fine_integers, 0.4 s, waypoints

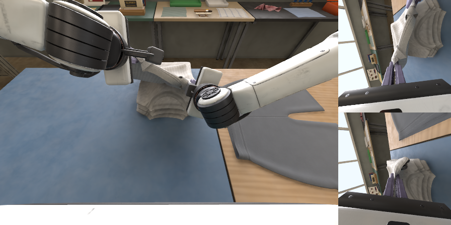R 522 -90 163, 86 1 -51, -49 27 -83, 6. L 524 109 266, 83 1 -56, -56 -1 -83, 6. Base. Head 0 53. Camera 144 0 485, 60 0 -80, 0 -100 0
52156,-8984,16297,-13337,17477,-7541,645,52388,10939,26586,-16404,16216,-8570,607,0,0,0,-10,9213

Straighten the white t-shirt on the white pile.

52306,-9168,16739,-13483,17296,-7698,585,52371,10935,26608,-16402,16213,-8574,563,2,0,0,-3,9204
